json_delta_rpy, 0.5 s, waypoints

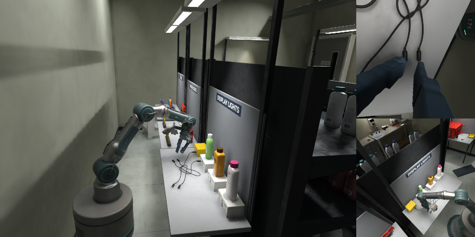R 572 -100 86, -24 20 -95, -73 60 31, 19. Base. Camera -543 -1043 776, 73 62 -29, 65 -76 2

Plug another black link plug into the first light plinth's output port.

{"arm": {"position": {"x": -7.7, "y": 13.3, "z": -11.5}, "rotation": {"roll": 1.5, "pitch": 2.3, "yaw": 18.0}}, "base": {"forward": 0.1, "left": -0.1, "turn_left": 0.0}}
